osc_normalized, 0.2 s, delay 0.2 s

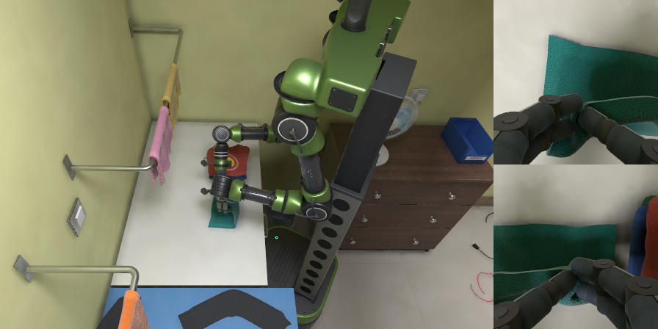R 398 97 879, 0 0 -100, 49 -87 0, 0, tips 0 -8 146, 12 5 147, -12 7 147. L 321 213 880, 0 0 -100, 48 -88 0, 0, tips 0 11 143, 12 -3 146, -12 -8 144. Base. Camera -116 949 2075, 28 -62 -73, -88 -46 5

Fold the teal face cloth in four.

[-0.037, -0.023, 0.015, 0.000, 0.000, 0.000, 1.00, 0.000, 0.000, 0.000, 0.000, 0.000, 0.000, 0.000, 0.000, 0.000, -0.038, -0.021, 0.013, 0.000, 0.000, 0.000, 1.00, 0.000, 0.000, 0.000, 0.000, 0.000, 0.000, 0.000, 0.000, 0.000, 0.000, 0.000, 0.000]
